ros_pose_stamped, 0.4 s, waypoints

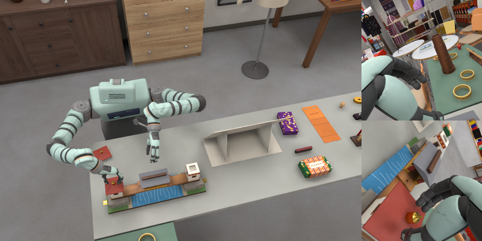R 676 -101 189, 24 -6 -97, 10 99 -4, 38, tips 13 14 105, 18 64 105, 4 64 105. L 650 86 292, 35 -35 -87, -93 -20 -30, 47, tips 12 -10 104, 18 -69 105, 3 -70 106. Base. Camera 1390 35 1445, -61 16 -78, 25 97 0
right_pose: {position: {x: 0.6759, y: -0.1013, z: 0.1892}, orientation: {x: 0.046, y: 0.991, z: -0.026, w: 0.120}}
right_gripper: {position: 0.0377}
right_thumb: {thumb_x: 0.0126, thumb_y: 0.0138, thumb_z: 0.1048}
right_index: {index_x: 0.0178, index_y: 0.0640, index_z: 0.1049}
right_middle: {middle_x: 0.0038, middle_y: 0.0643, middle_z: 0.1052}
left_pose: {position: {x: 0.6496, y: 0.0855, z: 0.2917}, orientation: {x: 0.732, y: -0.631, z: 0.256, w: 0.019}}
left_gripper: {position: 0.0473}
left_thumb: {thumb_x: 0.0124, thumb_y: -0.0096, thumb_z: 0.1042}
left_index: {index_x: 0.0181, index_y: -0.0693, index_z: 0.1049}
left_middle: {middle_x: 0.0032, middle_y: -0.0697, middle_z: 0.1056}
base: {forward: 0.0000, left: 0.0000, turn_left: 0.000}

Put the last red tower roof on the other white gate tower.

right_pose: {position: {x: 0.6624, y: -0.1168, z: 0.2435}, orientation: {x: 0.053, y: 0.989, z: -0.003, w: 0.137}}
right_gripper: {position: 0.0375}
right_thumb: {thumb_x: 0.0127, thumb_y: 0.0140, thumb_z: 0.1049}
right_index: {index_x: 0.0183, index_y: 0.0642, index_z: 0.1049}
right_middle: {middle_x: 0.0038, middle_y: 0.0647, middle_z: 0.1057}
left_pose: {position: {x: 0.6463, y: 0.0776, z: 0.2885}, orientation: {x: 0.721, y: -0.644, z: 0.254, w: 0.022}}
left_gripper: {position: 0.0477}
left_thumb: {thumb_x: 0.0124, thumb_y: -0.0095, thumb_z: 0.1042}
left_index: {index_x: 0.0181, index_y: -0.0694, index_z: 0.1049}
left_middle: {middle_x: 0.0031, middle_y: -0.0703, middle_z: 0.1055}
base: {forward: 0.0001, left: -0.0002, turn_left: 0.000}
